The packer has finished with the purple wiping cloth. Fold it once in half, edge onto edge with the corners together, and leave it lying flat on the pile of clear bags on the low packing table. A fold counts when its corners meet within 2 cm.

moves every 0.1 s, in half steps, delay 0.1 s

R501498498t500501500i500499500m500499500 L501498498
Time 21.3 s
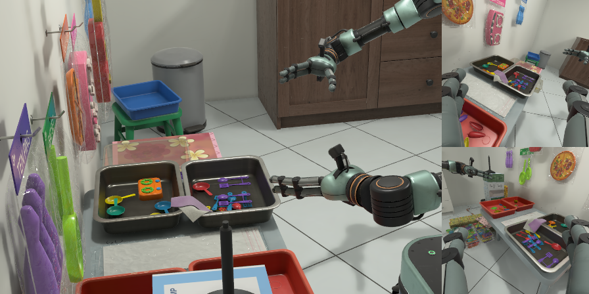C524 R554664716453511412412490546126t500425646i512574647m488574647e646614748 L536655562448513584582481554126t500575645i512426647m488426647e641632537

R494496495502502501500t500509500i500491500m500491500
R483492489505506506500t500512500i500488500m500488500
R469486481509512512500t500511500i500489500m500489500
R456480472511516516500t500508499i500490499m500490499
R444474465509522517500t500506500i500489500m500489500
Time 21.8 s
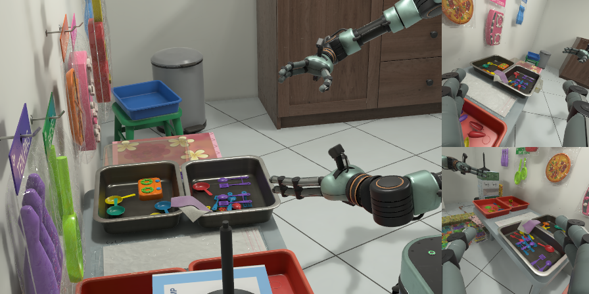C524 R548662712447512416416482551103t500439646i512559647m488559647e647614748 L536655562448513584582481554126t500575645i512426647m488426647e641632537

R432470458510530520500t500506500i500489500m500489500
R422466453507540520500t500506500i500488500m500488500
R417460447503550520500t500507500i500489500m500489500
R420460447493554515500t500508500i500489500m500489500
R421458445487560510500t500508500i500488500m500488500
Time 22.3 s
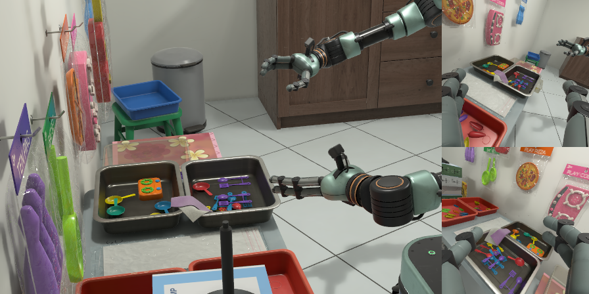C524 R528653701419504441443468576077t500448646i512542647m488542647e649622740 L536655562448513584582481554126t500575645i512426647m488426647e641632537

R424458445479560501500t500509500i500495500m500495500
R428458440471560495500t500509500i500495500m500495500
R438462445470552493500t500509500i500497500m500497500
R457470454477536490500i500499500m500499500
R467476465481524488500t500506499i500493499m500493499
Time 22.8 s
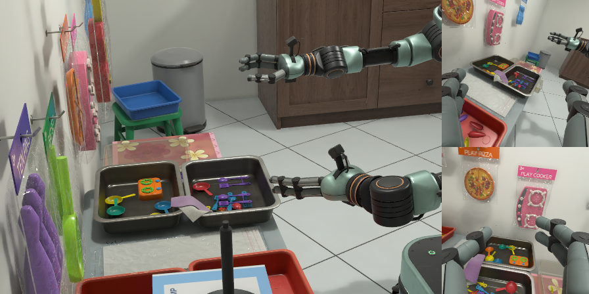C524 R510644687401501484484489598056t500462646i512535647m488535647e646638712 L536655562447513584582481554126t500575645i512426647m488426647e641632537

R470480467483522487500t500503500i500498500m500498500
R462474458479522481500t500506499i500495499m500495499
R454466442477524475500t500502500i500502500m500502500
R449456428475520466500
R448452420479514461500 L502498501
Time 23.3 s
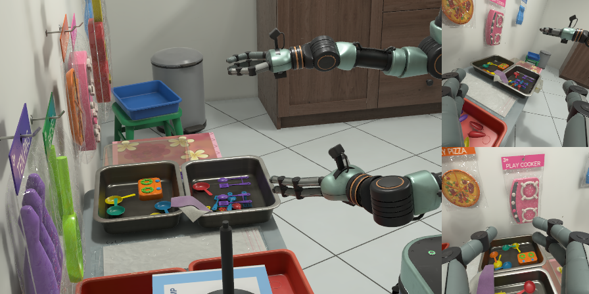C524 R500637676402518500502508600049t500466645i512532646m488532646e635641687 L536655562447513584582481554126t500575645i512426647m488426647e641632537

R452452418486504456500i500501500m500501500
R456452416490496454500
R463450416495488454500
R469448419502484454500
R476454429507482458500
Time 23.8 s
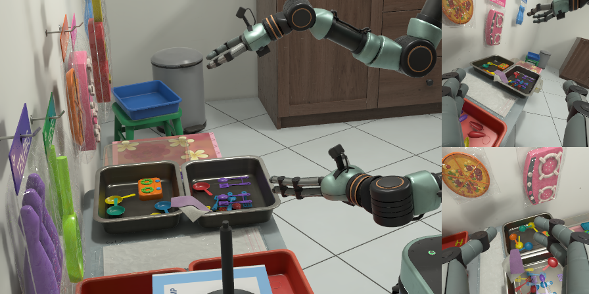C524 R489626653416554495502513599050t500466645i512533646m488533646e609629667 L536655562447513584582481554126t500575645i512426647m488426647e641632537

R482460441506482462500
R488466453507482468500
R493472467507486475500
R497482480505490484500
hold
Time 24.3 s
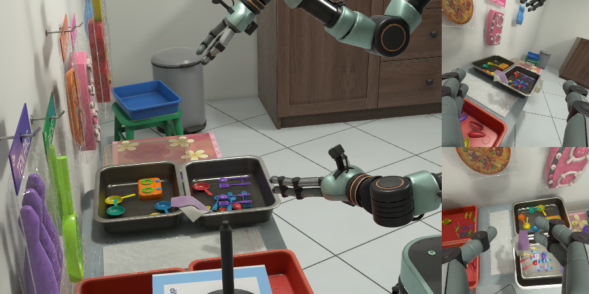C524 R486619642433573489491507599050t500466645i512533646m488533646e593615662 L536655562447513584582481554126t500575645i512426647m488426647e641632537

R502498501
hold
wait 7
R502502501
R502506501e497506500 L502496501e498508499
R502510501e497512500 Le501514498
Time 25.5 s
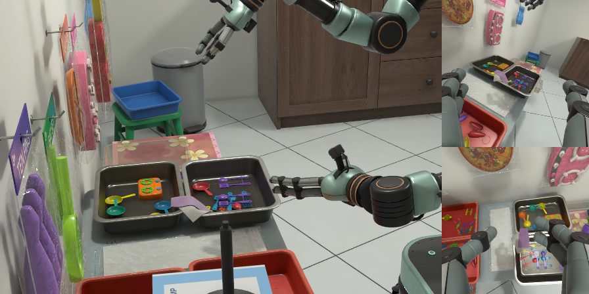C524 R486619642434574489491507599050t500466645i512533646m488533646e593615662 L536655562448513584582481554126t500575645i512426647m488426647e641632537

R502512501e497514500 Le502518497
R502514501e497516500 Le501516496
R503518502e497518500 Le501520496
R503520502e497522500 Le502522494
R502524501e497524500 Le502524494
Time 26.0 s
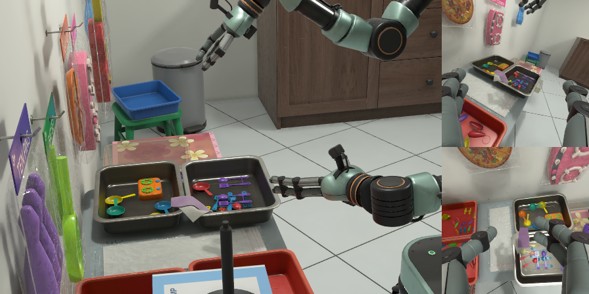C524 R486623642434574489491507599050t500466645i512533646m488533646e593620662 L536655562447513584582481554126t500575645i512426647m488426647e642637536

R502526501e497528500 Le502528494
R502528501e497530500 Le502530494
R502532501e497532500 L502496501e502532491
R502536501e497534500 Le502532491
R502536501e497536500 Le500534490
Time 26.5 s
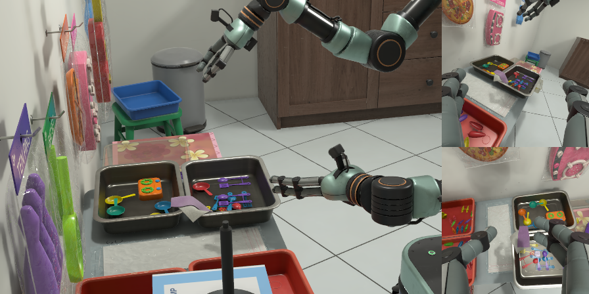C524 R486632642434574489491507599050t500466645i512533646m488533646e593629662 L536655562448513584582481554126t500575645i512426647m488426647e644645534

R502538501e497540500 Le500536490
R500540503e497542500 Le498538489
R502542501e497542500 Le498538489
R502542501e499542502 Le498536489
R503544502e500544500 Le496536489
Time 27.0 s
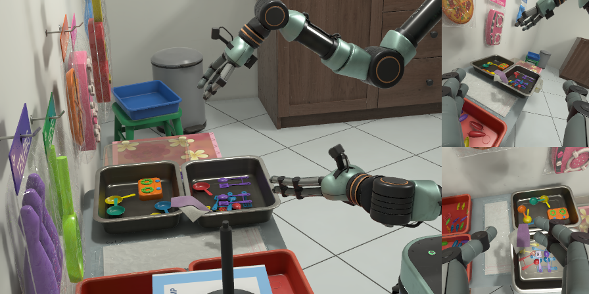C524 R486642642434574489491507599050t500466645i512533646m488533646e593640662 L536655562447513584582481554126t500575645i512426647m488426647e644654531

R502546501e499544502 Le496536489
R502548501e500544500 Le494536488
R502548501e500544500 Le493536490
R502548501e502546501 Le493536490
R502546501e499544502 Le493534490
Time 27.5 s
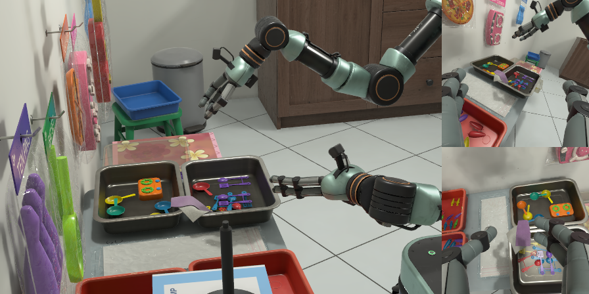C524 R486655642434574489491507599050t500466645i512533646m488533646e593652662 L536655562448513584582481554126t500575645i512426647m488426647e643663527

R502542501e499542502 Le493534490
R502540501e497542500 Le490532490
R503542502e497544500 Le490534490
R502542501e499542502 Le490532490
R502540501e497540500 Le489532492
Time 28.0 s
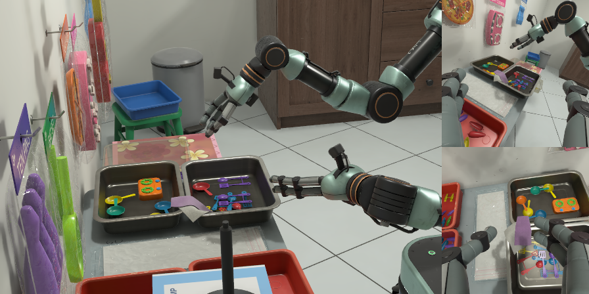C524 R486666642434574489491507599050t500466645i512533646m488533646e593663662 L536655562447513584582481554126t500575645i512426647m488426647e642672524

R502540501e497542500 Le487532490
R500540503e497542500 Le487532490
R502542501e499544502 Le486532492
R502540501e497542500 Le486530492
R502538501e497542500 Le486532492
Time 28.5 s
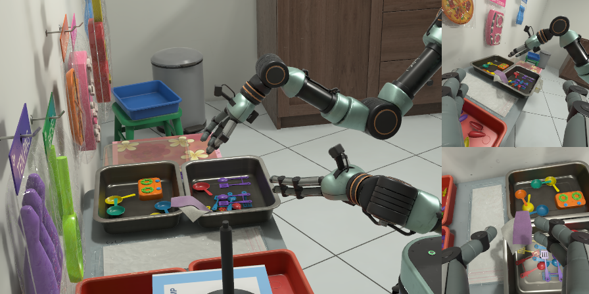C524 R486677642434574489491507599050t500466645i512533646m488533646e593674662 L536655562447513584582481554126t500575645i512426647m488426647e639680521

R502536501e496540499 L502498501e485532493
R502534501e496540499 Le485530493
R502530501e496536499 Le484528495
R502528501e497532500 L502498501e485524496
R502526501e497528500 Le487520497
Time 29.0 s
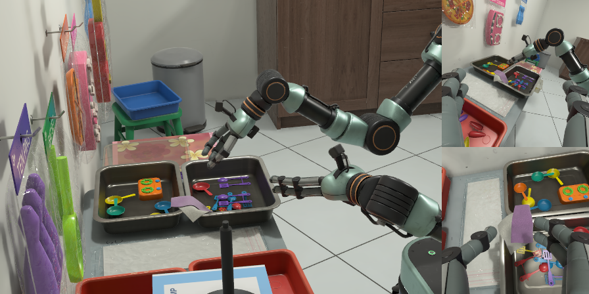C524 R486687642434574489491507599050t500466645i512533646m488533646e592684662 L536655562448513584582481554126t500575645i512426647m488426647e635687519

R502524501e499524502 Le488518499
R502522501e499522502 Le490516500
R500518500e499518502 Le492514501
R502516501e499516502
R502512501e499512502 L502500501
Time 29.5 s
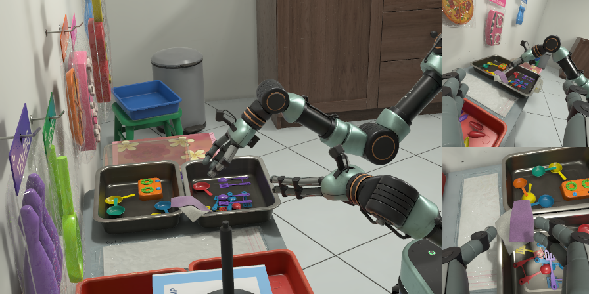C524 R486693642434574489491507599050t500466645i512533646m488533646e592690662 L536655562447513584582481554126t500575645i512426647m488426647e633691518

R502508501e499508502
R500506503e499506502
hold
hold
hold
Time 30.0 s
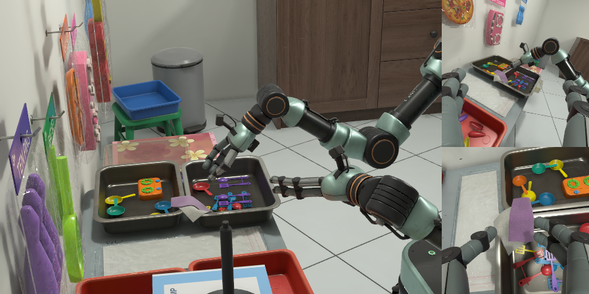C524 R486695642434574489491507599050t500466645i512533646m488533646e592691662 L536655562448513584582481554126t500575645i512426647m488426647e633691518

R492506497498500493500t500506500i500494500m500494500
R484518495497500485500t500501500i500499500m500499500
R473528492494498475500t500507498i500494499m500494499
R469536491491496468500t500503500i500497500m500497500
R468536493491496468500t500504500i500496500m500496500
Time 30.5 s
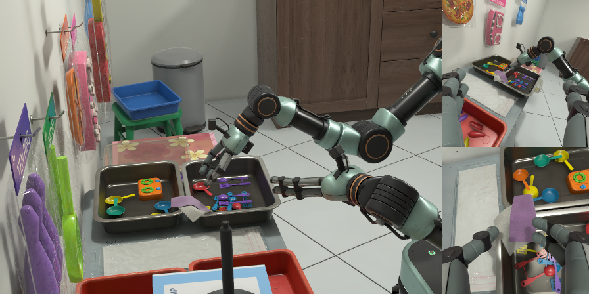C524 R482699640444582486491511599041t500471645i512529646m488529646e584682665 L536655562447513584582481554126t500575645i512426647m488426647e633691518

R468534493493498470500t500503501i500496501m500496501
R474532495494498475500t500504500i500496500m500496500
R481534495495498481500t500508498i500494499m500494499
R493534500496500489500t500502500i500498500m500498500
R498526499498500496500t500506499i500494499m500494499
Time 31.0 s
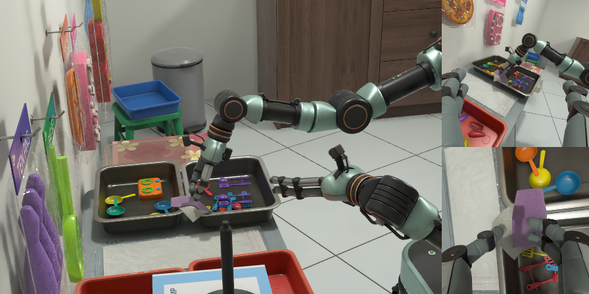C524 R476709639464591481493518598028t500478644i512523646m488523646e574663668 L536655562447513584582481554126t500575645i512426647m488426647e633692518

R503516500t500498502i500501501m500501501
Rt500498501
hold
R502498501t500498500i500501500m500501500
hold
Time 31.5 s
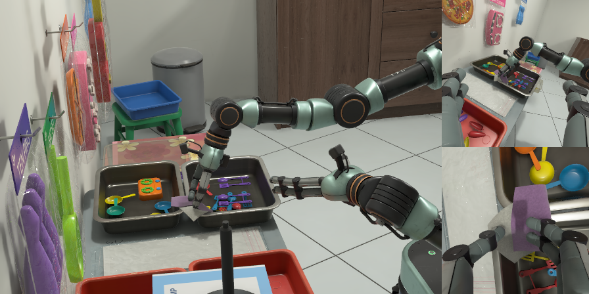C524 R476712638465591480493518598029t500476645i512523647m488523647e574664668 L536655562448513584582481554126t500575645i512426647m488426647e633691518

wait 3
R502500501
R502502501
R502502501
R503502502
R504504501
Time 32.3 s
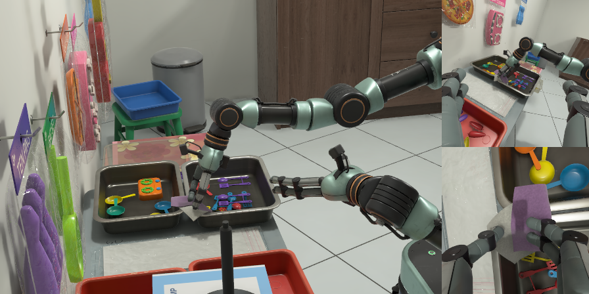C524 R476713638464591480493518598030t500476645i512522646m488523647e574663668 L536655562447513584582481554126t500575645i512426647m488426647e633691518

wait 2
Ri500501501
R502502501i500502501
Rt500502499i500499500m500498499
R503504502t500507498i500495499m500494499
R504502505t500512497i500492498m500491498
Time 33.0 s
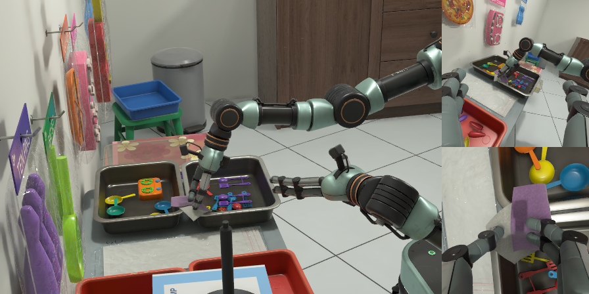C524 R476713638464591481493518598027t500477645i512521646m488522646e574664668 L536655562447513584582481554126t500575645i512426647m488426647e633692518

R504502505t500512497i500492498m500491498
R502500504t500510497i500493498m500492498
R501500506t500507498i500494499m500493498
Rt500505499i500495500
R502500507i500496500m500496500
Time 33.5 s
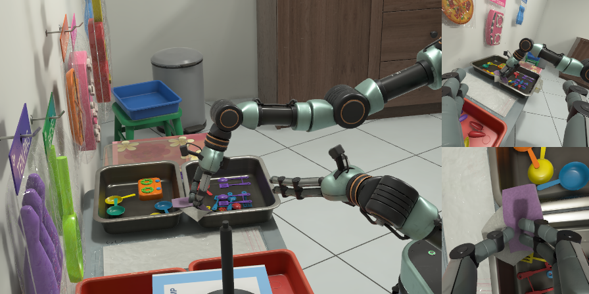C524 R476714639465591480493518598001t500492641i512510643m488510644e574664669 L536655562448513584582481554126t500575645i512426647m488426647e633692518

Rt500503500i500496500m500496500
R504502505t500503500
Rt500504499i500496499m500496499
Rt500504499i500496499
R502502501t500504499i500495499m500497500
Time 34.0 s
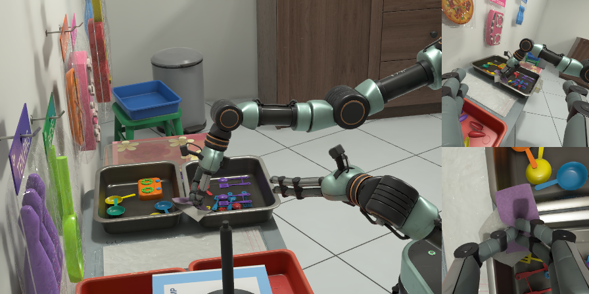C524 R476714640464591480493518598000t500495642i512507644m488505643e574665669 L536655562448513584582481554126t500575645i512426647m488426647e633692518

Rt500504499
R503502502t500505498m500497499
Ri500495498m500497499
Rt500506498i500494498m500497499
hold
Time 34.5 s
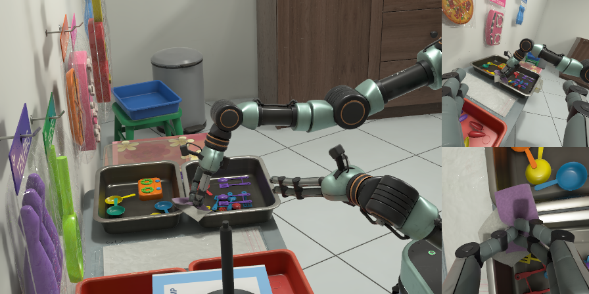C524 R476714640464591480493518598000t500495643i512506644m488503643e574665669 L536655562447513584582481554126t500575645i512426647m488426647e633692518

hold
R502504501t500506497m500497499
Ri500494498
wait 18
Ri500494498
hold
Rt500506497
hold
hold
hold
hold
hold
hold
hold
hold
hold
hold
hold
hold
hold
hold
hold
R504496501
R504488501
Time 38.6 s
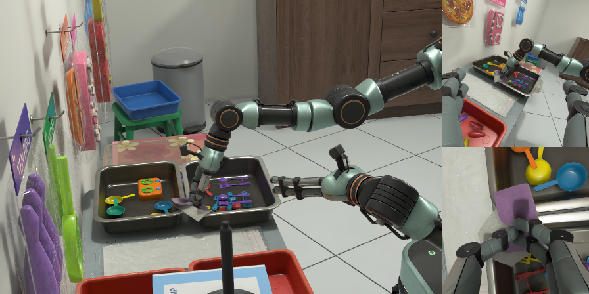C524 R476714640464591480493518598000t500495642i512506645m488502643e574665669 L536655562448513584582481554126t500575645i512426647m488426647e633692518

R502482501
R502478501m500497499
R502484501
hold
R502496501t500506498i500494498
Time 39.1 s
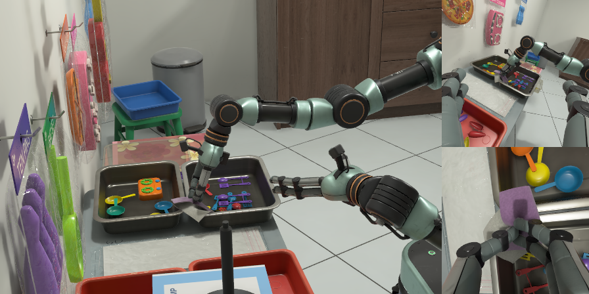C524 R476711640465591480493518598000t500496642i512506645m488503644e574664669 L536655562448513584582481554126t500575645i512426647m488426647e633692518

hold
hold
Rt500507497i500493497m500496499
Rm500495498
Ri500494498m500495498
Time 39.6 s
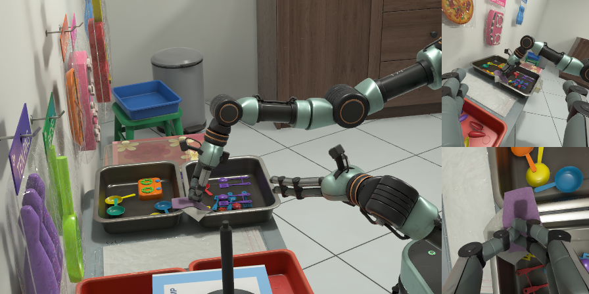C524 R476711640465591480493518598000t500497643i512503645m488503644e574664669 L536655562448513584582481554126t500575645i512426647m488426647e633692518

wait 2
R501494498505500504500t500504498i500497498m500497499
R498488496511500506500t500493501i500507500m500507501
R496484492516498509500t500481503i500519502m500516502
R494482491522498514500t500481503i500517502m500522502
R494490488526498515500t500482502i500517502
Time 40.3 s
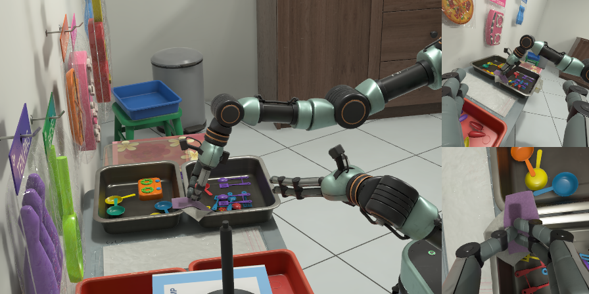C524 R474709639460591487491510599010t500486645i512514646m488512646e575665666 L536655562447513584582481554126t500575645i512426647m488426647e633692518

R491496486528498516500i500509500
R490500487529496517500t500495500
R490502487528496516500
R493506490522498511500
R496508495514500508500
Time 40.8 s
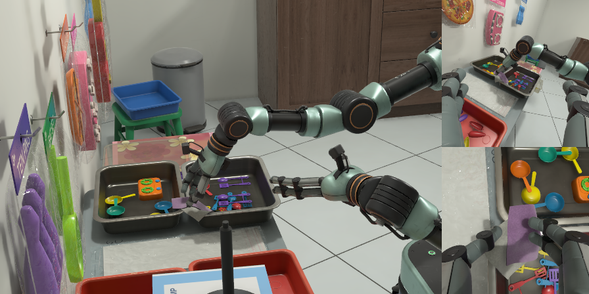C524 R471709636448585508489484598035t500473646i512526646m488526647e577663658 L536655562448513584582481554126t500575645i512426647m488426647e633692518

R501512498
R502514501
R502512501
R502510504
R503506502
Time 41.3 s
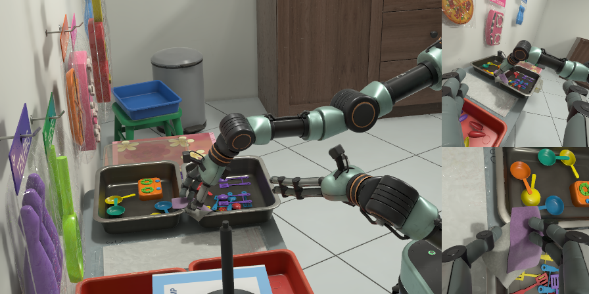C524 R471712636446583511489480597035t500473646i512526646m488526647e577663657 L536655562448513584582481554126t500575645i512426647m488426647e633692518

R503504502
R502502501
hold
hold
hold
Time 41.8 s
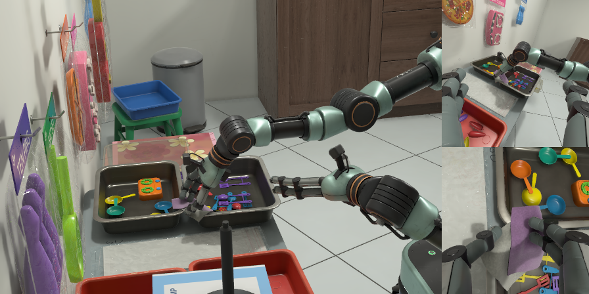C524 R471713636446583511490480597036t500473646i512526646m488526646e577662657 L536655562447513584582481554126t500575645i512426647m488426647e633692518

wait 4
R503500502496500499500t500501500i500499500
R502500504494500501500t500503499i500498500m500498500
R502500507493500500500t500508498i500494499m500494499
R502500507t500513496i500491498m500491498
R502500507t500512496i500491497m500490497
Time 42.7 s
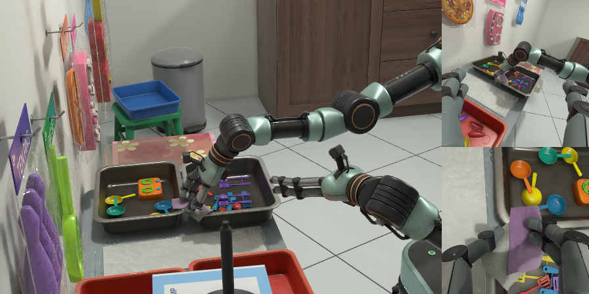C524 R471713637446584509490483598024t500480644i512521646m488522646e577664659 L536655562448513584582481554126t500575645i512426647m488426647e633692518

R504502505500498500500t500509497i500492498m500491498
R504502505502498501500t500506499i500494499m500493499
R502500507504500501500t500504500i500495500m500495500
Rt500503500i500496500m500495500
R502500504503500500500t500504500i500496500m500495500
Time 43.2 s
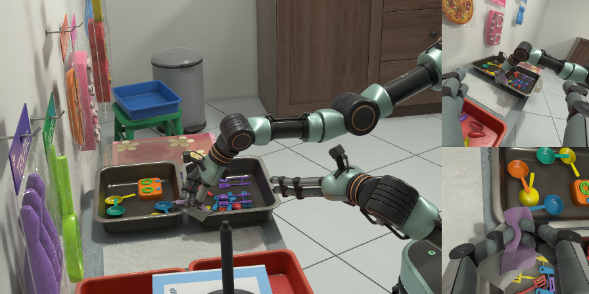C524 R471713638446583510489481598004t500491641i512511644m488513644e577665659 L536655562448513584582481554126t500575645i512426647m488426647e633692518

Rt500504499i500496499m500495499
hold
R503502500t500502500i500497500m500497500
Rt500499502i500500501m500500502
Rt500497502i500501501m500501502
Rt500502500i500497499m500497500
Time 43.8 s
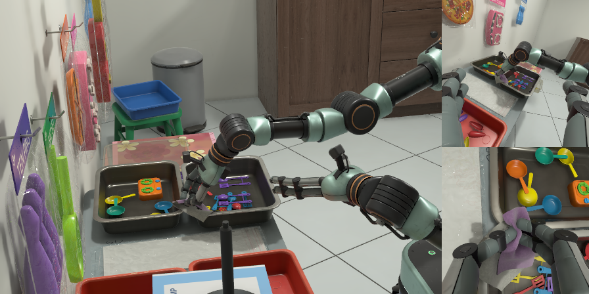C524 R471713638445583511489480597000t500492642i512510645m488510644e577665659 L536655562447513584582481554126t500575645i512426647m488426647e633692518

Rt500506498i500494498m500494499
hold
Rt500506497i500494498
R503500500m500494498
R504494501
R506482499
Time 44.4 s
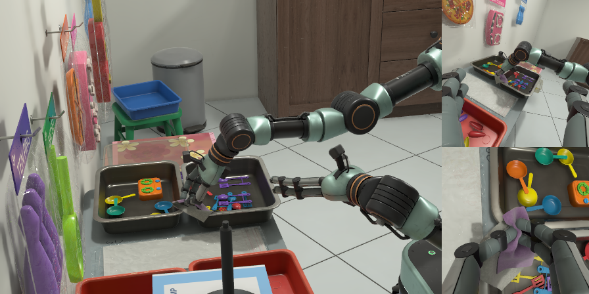C524 R471713638446583511489480597000t500494642i512508645m488508645e577665659 L536655562447513584582481554126t500575645i512426647m488426647e633692518

R508466499497498500500
R511444498495496504500
R518428499492492504500
R524418495488488503500
R529410492485486503500
